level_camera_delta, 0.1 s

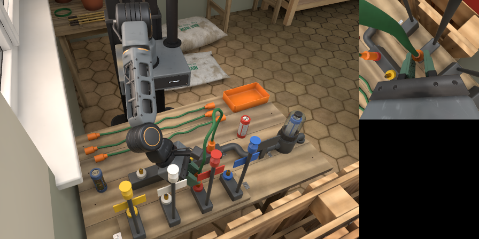R 46 642 382, 69 71 -15, -20 -1 -98, 22. Base. Camera 752, 1 73 68, 100 -1 0

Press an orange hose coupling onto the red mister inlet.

R504506501500500500478
